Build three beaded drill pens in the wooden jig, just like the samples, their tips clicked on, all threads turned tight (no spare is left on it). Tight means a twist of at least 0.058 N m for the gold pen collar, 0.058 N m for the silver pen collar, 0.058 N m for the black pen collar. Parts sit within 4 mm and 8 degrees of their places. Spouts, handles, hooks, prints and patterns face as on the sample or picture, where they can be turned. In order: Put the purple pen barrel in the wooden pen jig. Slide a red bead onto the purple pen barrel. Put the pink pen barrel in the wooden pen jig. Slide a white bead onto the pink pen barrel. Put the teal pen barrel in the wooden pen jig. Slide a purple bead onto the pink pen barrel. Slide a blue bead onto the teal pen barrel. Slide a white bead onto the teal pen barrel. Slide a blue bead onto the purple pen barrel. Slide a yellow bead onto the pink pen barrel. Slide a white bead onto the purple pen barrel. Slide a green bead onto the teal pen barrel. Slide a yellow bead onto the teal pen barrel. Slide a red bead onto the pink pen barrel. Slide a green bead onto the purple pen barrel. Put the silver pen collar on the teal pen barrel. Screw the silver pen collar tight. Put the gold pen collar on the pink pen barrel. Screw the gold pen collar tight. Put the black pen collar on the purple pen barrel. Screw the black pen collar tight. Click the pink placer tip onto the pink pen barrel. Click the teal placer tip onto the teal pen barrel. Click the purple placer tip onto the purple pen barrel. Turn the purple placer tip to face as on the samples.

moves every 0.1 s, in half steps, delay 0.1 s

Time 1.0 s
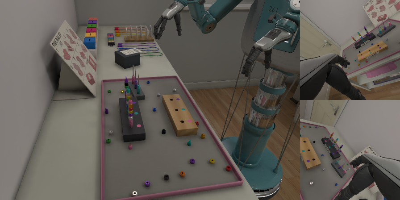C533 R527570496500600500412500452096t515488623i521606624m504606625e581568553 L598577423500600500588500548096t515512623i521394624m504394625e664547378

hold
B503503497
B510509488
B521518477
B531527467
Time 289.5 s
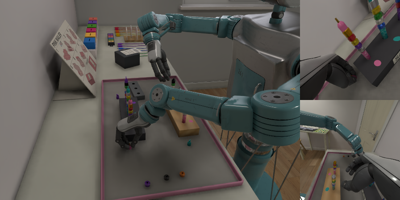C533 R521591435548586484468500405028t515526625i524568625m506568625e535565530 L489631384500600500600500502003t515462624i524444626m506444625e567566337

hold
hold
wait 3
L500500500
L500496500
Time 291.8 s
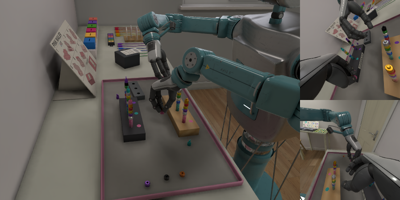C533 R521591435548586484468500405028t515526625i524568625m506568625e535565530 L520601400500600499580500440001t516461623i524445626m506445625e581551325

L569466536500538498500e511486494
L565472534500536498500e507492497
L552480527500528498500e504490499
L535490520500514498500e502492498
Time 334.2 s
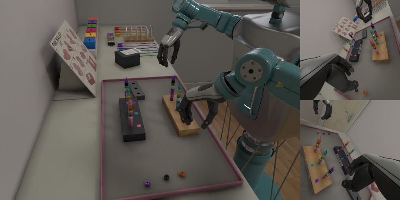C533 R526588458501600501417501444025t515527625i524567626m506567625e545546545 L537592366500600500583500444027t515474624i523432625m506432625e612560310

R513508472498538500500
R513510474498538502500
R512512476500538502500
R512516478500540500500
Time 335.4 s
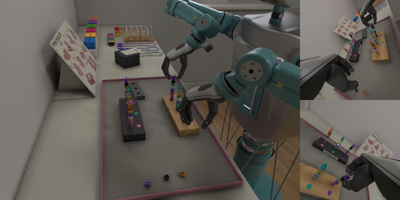C533 R530598448500600500400500509025t515527625i524567626m506567625e534542516 L536592366500600500583500444027t515474624i523432625m506432625e612560310

Rt500504500i500496500m500497500
Rt500506500i500494500m500495500
Rt500506500i500494500m500495500
Rt500506500i500494500m500495500
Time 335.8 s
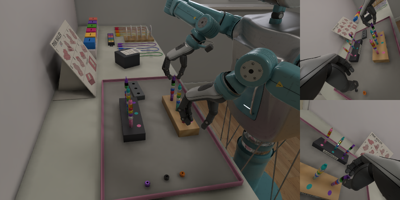C533 R530598448500600500400500508017t515531625i524562626m506564626e534542516 L537592366500600500583500444027t515474624i523432625m506432625e612560310

Rt500505500i500494500m500495500
Rt500505500i500493500m500495500
Rt500505500i500493500m500494500
Rt500500499i500498499m500494499
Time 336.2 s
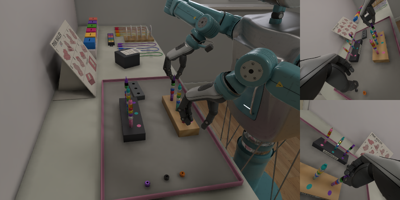C533 R530598448500600500400500508005t515536625i524555627m506557626e534542516 L537592366500600500583500444027t515474624i523432625m506432625e612560310

Rt500506498i499496498m500498499
Rt501512496i499496498m500498498
hold
Rm500497498
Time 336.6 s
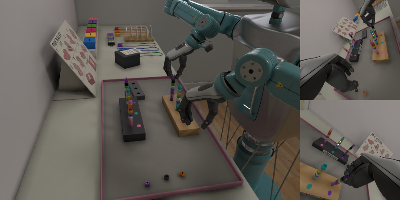C533 R530598448500600500400500508004t515537625i524554626m506557626e534542516 L536592366500600500583500444027t515474624i523432625m506432625e612560310

Rt501509497i498495498m500496498
hold
R500502500500500498500
R498504500501500492500
R496508501500500486500
R496512501501500482500t501510497m500495498
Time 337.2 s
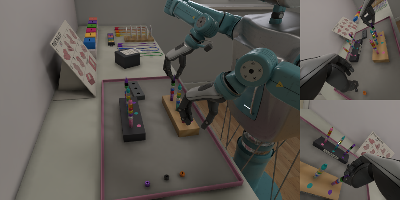C533 R530598448504600500400504508004t515537624i524554626m507557625e534542516 L537592366500600500583500444027t515474624i523432625m506432625e612560310

R496516501501500482500t501512496i499494498
R498516500502500488500t501513496m499495498
R500512502
R502506502
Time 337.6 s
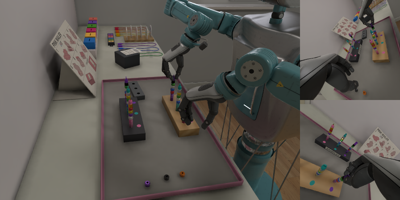C533 R530598448513599501401513509003t515537624i524554626m506557625e534544518 L537592366500600500583500444027t515474624i523432625m506432625e612560310

R502500502t502513496
R500500500
R500500500
hold
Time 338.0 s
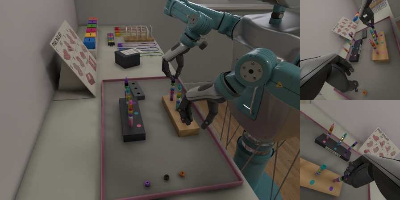C533 R530598448514599501401513509003t515538624i524554626m506557625e534543518 L537592366500600500583500444027t515474624i523432625m506432625e612560310

hold
hold
R500502498500486500500
R503502496500472500500
R502502498500466500500
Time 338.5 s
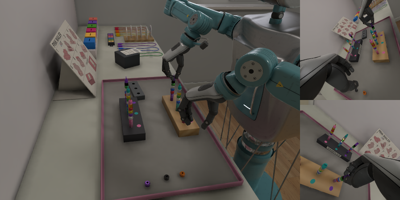C533 R530598448513599502401513499002t516538624i524554626m506557625e534544519 L537592366500600500583500444027t515474624i523432625m506432625e612560310

R502502498500466500500
R500502498500466500500
R500502498500468500500
R500502500500478500500
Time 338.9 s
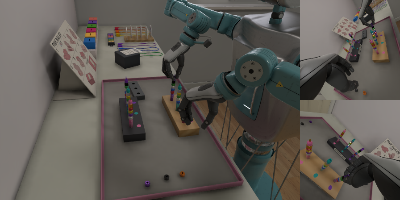C533 R530598448512599505403513478002t516538624i524554626m506557625e535545523 L537592366500600500583500444027t515474624i523432625m506432625e612560310

hold
hold
hold
hold
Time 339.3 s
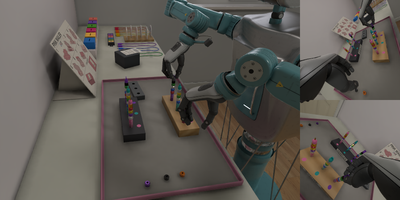C533 R530598448512599506405513472002t516538624i524554626m506557625e535546525 L537592366500600500583500444027t515474624i523432625m506432625e612560310

hold
Rt500506498i499497499m500497499
Rt501500500i500499500m500499500
Rt500499500i500501500m500501500
Rt500499500i500501500m500502500
hold
Ri500501500
R500502500t500496500i500506500m500505500
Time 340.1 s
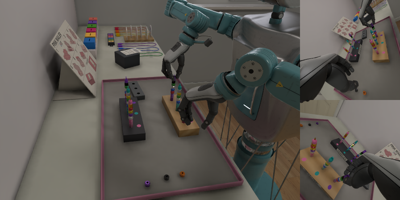C533 R530598448512599506405513472007t516536625i525556626m506559625e535546525 L537592366500600500583500444027t515474624i523432625m506432625e612560310

R500504500t499489500i501513499m500510500
Ri499512499
Rt500494500i499506500m501504500
R500496500t500499500i499501500
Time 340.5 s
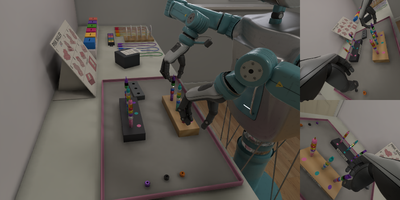C533 R530599448512599506405513472027t515526625i524568625m506568625e535546525 L536592366500600500583500444027t515474624i523432625m506432625e612560310

R500492500e504486503
R500482500i500499500e504486503
R500474500e504486503
R500466500e506480503
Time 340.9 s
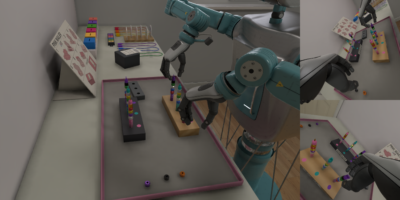C533 R531595448512599506405513472026t515526625i524567625m507568625e536544525 L537592366500600500583500444027t515474624i523432625m506432625e612559310

R498460500
R500468500
R500484500
hold
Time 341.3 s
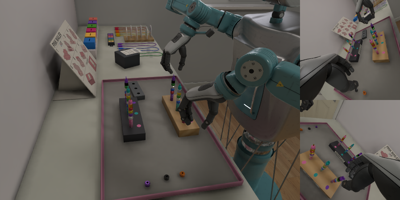C533 R530589448512599506405513472026t515526625i524567626m507568625e537540525 L537592366500600500583500444027t515474624i523432625m506432625e612559310

hold
hold
R500508500497508504500m500499500
R500518502496518510500
R502524502495526515500
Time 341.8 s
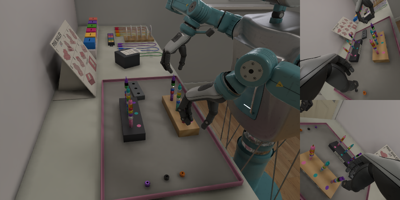C533 R530590448511599505404512474026t515526625i524567626m507567625e537541525 L537592366500600500583500444027t515474624i523432625m506432625e612559310

R504526501495528517500
R502526500496522511500
R500522502497514506500t500503500i500497500m500498500
R500518500t500505499i500498499m500498499
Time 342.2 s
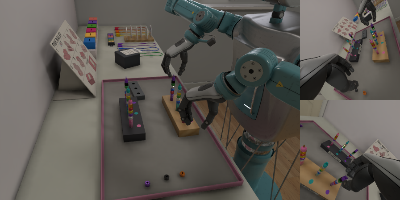C533 R530595448501600500400502492026t515526625i524567626m507567625e535542521 L537592366500600500583500444027t515474624i523432625m506432625e612559310

R502516500t500502500i500498500m500498500
Ri500499500
hold
hold
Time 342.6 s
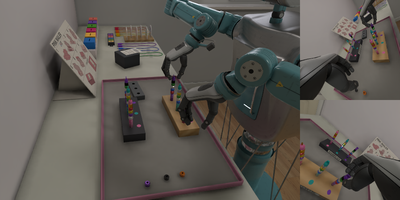C533 R531598448501600500400501494021t515529625i524564625m507564625e535543520 L536592366500600500583500444027t515474624i523432625m506432625e612559310

Rt500506500i500495500m500495500
hold
Rt500506500i500495500m500495500
Rt500506500i500495500m500495500
Rt500505500i500495500m500495500
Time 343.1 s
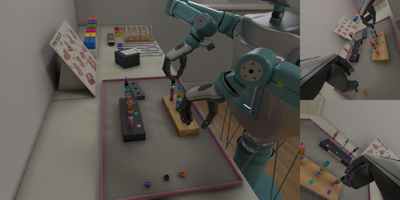C533 R530598448501600500400501494010t515534625i524560625m507560625e535543520 L536592366500600500583500444027t515474624i523432625m506432625e612559310

Rt500501500i500495500m500499500
Rt500503499i500499500m500498499
Rt500508497i499498499m499496498
Rt501513496i499496498m499494497
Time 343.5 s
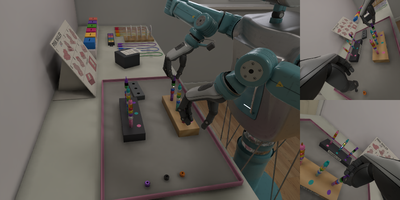C533 R530598448501600500400501494006t515536625i524556626m507558626e535543520 L537592366500600500583500444027t515474624i523432625m506432625e612559310

Rt501510497i499496498
Rm500495498
Rt500507498i499497499m500496499
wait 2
R500502500500494502500
R500502500500484502500
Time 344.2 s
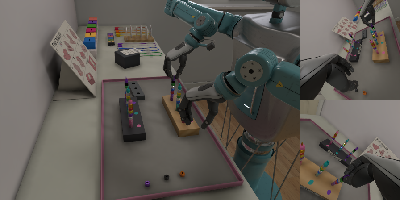C533 R531598448501600500400501494004t515538625i524556625m506557626e535543520 L537592366500600500583500444027t515474624i523432625m506432625e612559310

R500502500500478500500
R500502500500474500500m500496498
R500502500500478500500
hold
